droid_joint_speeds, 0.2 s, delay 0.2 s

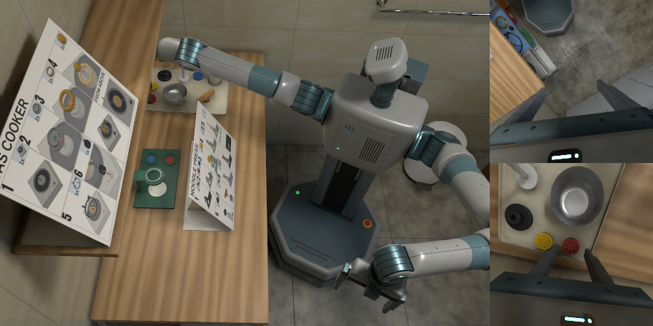R joints 139 67 101 58 37 58 133, 102 -942 56, 0 0 -100, 86 51 0, 67. L joints 119 28 -101 82 115 -97 53, 646 160 347, 0 0 -100, 0 100 0, 128. Torso joints 655. Base. Camera 1101 -14 1505, -50 -22 -84, -45 89 4

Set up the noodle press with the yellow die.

[-0.12, 0.11, 0.19, -0.05, -0.05, -0.09, 0.03, 0.48, 0.00, 0.00, 0.00, 0.00, 0.00, 0.00, 0.00, 0.00, 0.000, 0.000, 0.000, 0.00]
